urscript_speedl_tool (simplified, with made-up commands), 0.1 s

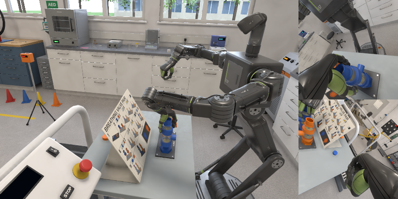R 130 443 1255, -1 100 1, -87 -1 -49, 0, tips 17 41 103, 20 51 105, 7 44 65, -10 42 58, -21 41 53. L 104 546 831, -1 100 1, -79 0 -62, 65, tips 15 -7 124, 23 -86 125, 7 -87 125, -10 -41 63, -22 -40 56. Base. Camera 692, 1 43 90, 100 -3 0

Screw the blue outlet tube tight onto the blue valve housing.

right: speedl(in_tool([0.000, 0.000, 0.000, 0.00, 0.00, 0.00]), a=5)
right: rq_move(254)
right: set_thumb([-0.009, -0.034, 0.031])
right: set_index([-0.009, 0.030, 0.033])
right: set_middle([0.000, 0.000, -0.012])
right: set_ring([0.000, 0.000, 0.000])
right: set_little([0.000, 0.000, 0.000])
left: speedl(in_tool([0.000, 0.000, 0.000, -0.01, 0.01, -0.78]), a=5)
left: rq_move(84)
left: set_thumb([0.000, 0.000, 0.000])
left: set_index([0.000, 0.000, 0.000])
left: set_middle([0.000, 0.000, 0.000])
left: set_ring([0.001, -0.001, 0.014])
left: set_little([-0.001, 0.000, 0.012])
set_base([0.000, 0.000, 0.00])
